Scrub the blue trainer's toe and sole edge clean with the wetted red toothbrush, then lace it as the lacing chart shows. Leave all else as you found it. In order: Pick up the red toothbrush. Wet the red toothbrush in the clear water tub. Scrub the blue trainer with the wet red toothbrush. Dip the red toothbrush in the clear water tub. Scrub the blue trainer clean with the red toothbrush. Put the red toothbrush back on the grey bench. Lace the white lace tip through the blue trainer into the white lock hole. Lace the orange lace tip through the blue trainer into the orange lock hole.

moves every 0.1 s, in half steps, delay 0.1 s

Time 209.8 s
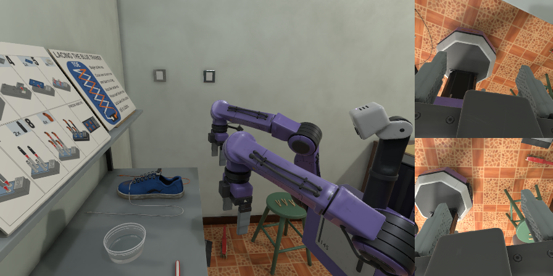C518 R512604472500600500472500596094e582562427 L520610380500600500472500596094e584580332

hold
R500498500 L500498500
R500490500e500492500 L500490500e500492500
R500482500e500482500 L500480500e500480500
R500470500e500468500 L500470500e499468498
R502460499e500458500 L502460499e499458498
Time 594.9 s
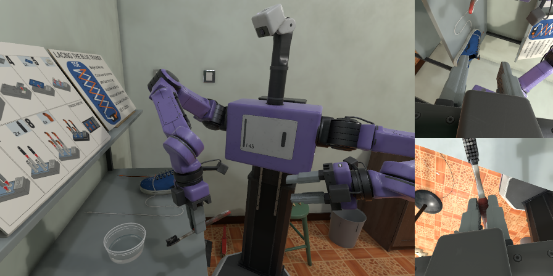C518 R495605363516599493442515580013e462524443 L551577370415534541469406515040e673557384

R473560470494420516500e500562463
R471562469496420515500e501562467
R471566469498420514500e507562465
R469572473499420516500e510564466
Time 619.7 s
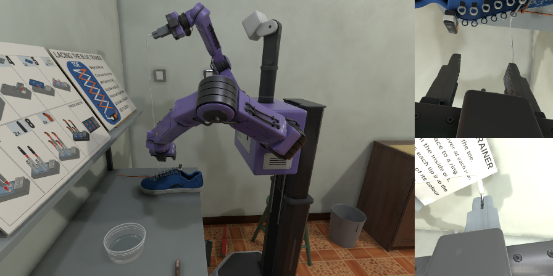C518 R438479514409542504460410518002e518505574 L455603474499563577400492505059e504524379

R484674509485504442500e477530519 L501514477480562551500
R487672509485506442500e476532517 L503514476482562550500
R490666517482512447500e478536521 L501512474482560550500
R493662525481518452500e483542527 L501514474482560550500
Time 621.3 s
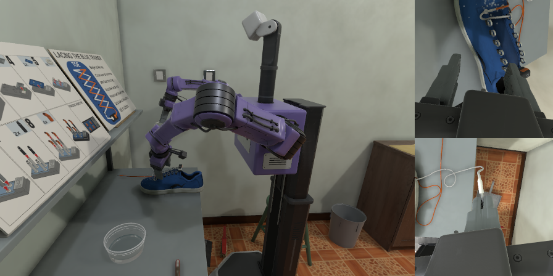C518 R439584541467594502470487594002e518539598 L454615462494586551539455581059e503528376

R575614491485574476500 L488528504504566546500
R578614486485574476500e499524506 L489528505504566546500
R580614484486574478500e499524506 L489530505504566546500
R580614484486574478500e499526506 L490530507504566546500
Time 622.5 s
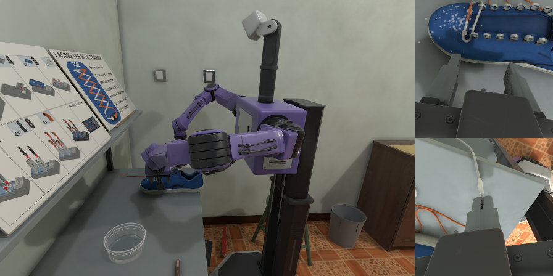C518 R465638529503600497585499553002e506544592 L449626465493579561599500511059e500552369

R493538436496546501500e445500451
R500524441496532501500e455498454
R504514458497518500500e471500469
L500500500
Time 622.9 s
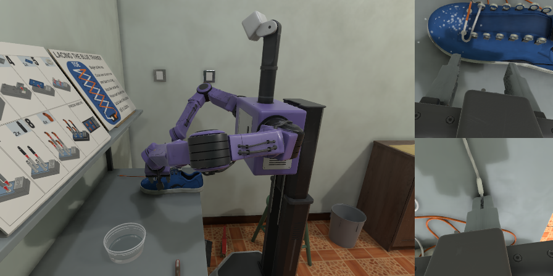C518 R463646518502600494597500525002e495544583 L449626465493579561599500511059e500552369

R501502492
R500500497498500501500
hold
hold
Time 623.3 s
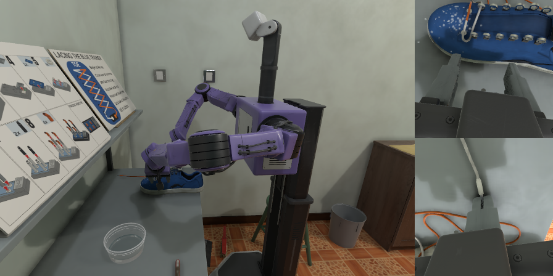C518 R464646516502600494598500521002e493544581 L449626465493579561599500511059e500552369

hold
hold
hold
hold
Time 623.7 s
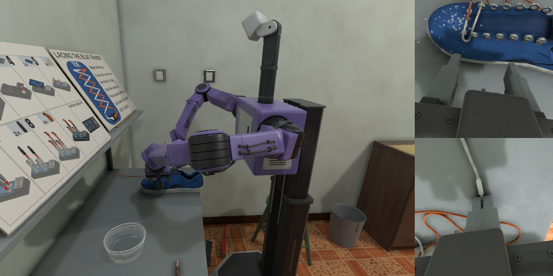C518 R464646515501600493598500521002e493544581 L449626465493579561599500511059e500552369

R498502501500500500512
hold
hold
hold
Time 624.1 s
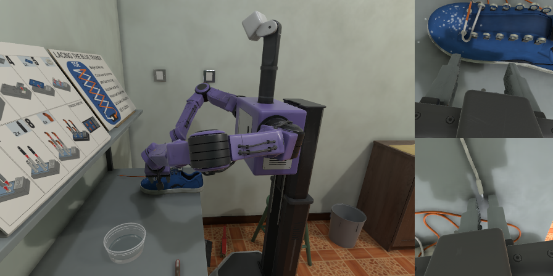C518 R464647516501600493598500521014e493544581 L449626464493579561599500511059e500552369

R498490501497500500526
R499468506494500499500
R498454514486500498500
R497458524467500492500
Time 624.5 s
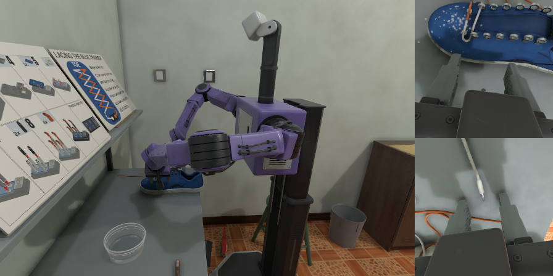C518 R463645516502600492598500521040e495543582 L449626464493579561599500511059e500552369

R494470533449500487500
R491478539435500485500
R490482541430500484500
R490482541428500485500
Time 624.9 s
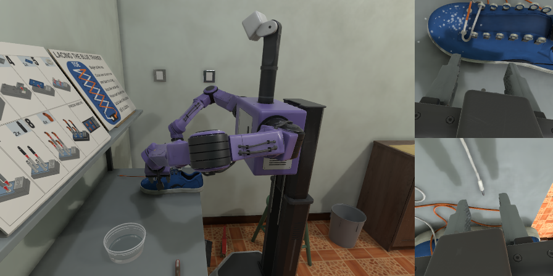C518 R463639521508594468598499521040e508549595 L449626464493579561599500511059e500552369

R490480541428500485500
R491476543428500485500
R491478539435500488500
R491484526455500493500
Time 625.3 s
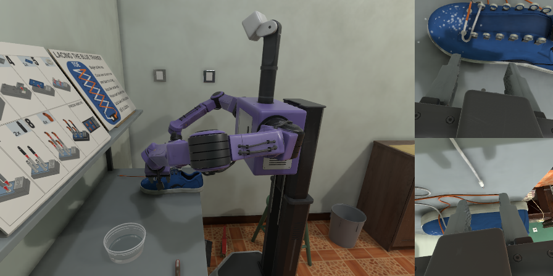C518 R461635528515572433598499522040e518557601 L449626464493579561599500511059e500552369

hold
hold
hold
hold
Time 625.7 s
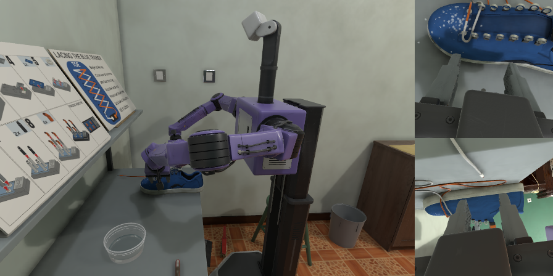C518 R460633531517557420598500521040e518559601 L449626465493579561599500511059e500552369

hold
hold
hold
hold
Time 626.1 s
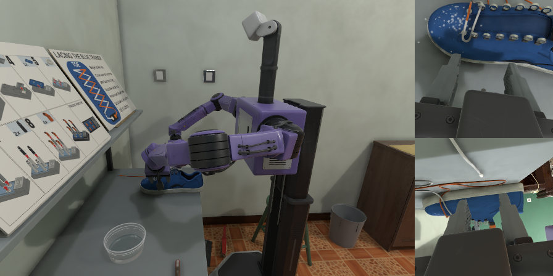C518 R460633531517557420598500521040e518559601 L449626465493579561599500511059e500552369

hold
R504518482492500499474
R508534463484498494500
R508546453479498495500
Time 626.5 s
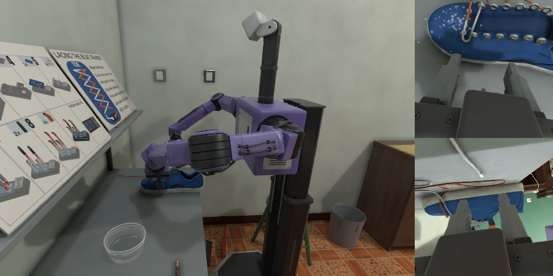C518 R460634530518556419598500522025e517559600 L449626465493579561599500511059e500552369

R507544455482498496500
R505534469486500498500
R506524481e486518491
R503518490497500500500
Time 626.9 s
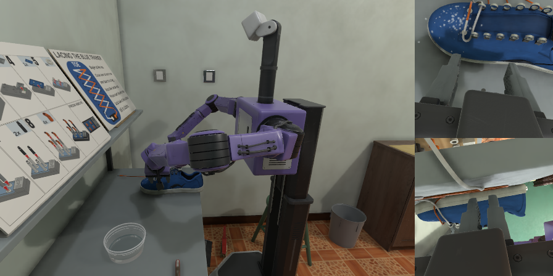C518 R461641523520547414597500523014e510562596 L449626464493579561599500511059e500552369

R503516493
hold
hold
hold
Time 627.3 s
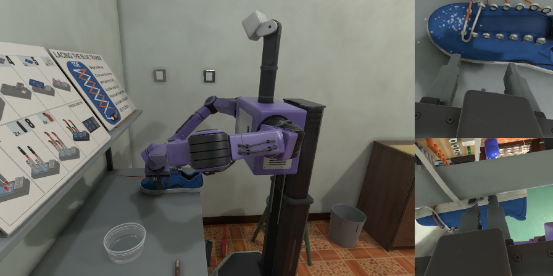C518 R462644522521545413597500523014e508564595 L449626465493579561599500511059e500552369

R500500500500500500486
hold
hold
hold
